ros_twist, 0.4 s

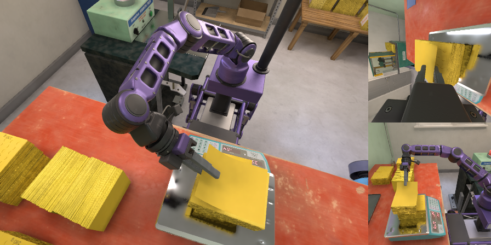R 628 10 1102, 0 75 -66, -1 -66 -75, 20. Camera 787 -21 1539, -53 -14 -84, -32 95 4

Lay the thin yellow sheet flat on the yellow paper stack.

twist: {linear: {x: 0.000, y: -0.050, z: 0.001}, angular: {x: 0.00, y: 0.00, z: 0.00}}
gripper: {position: 0.020}
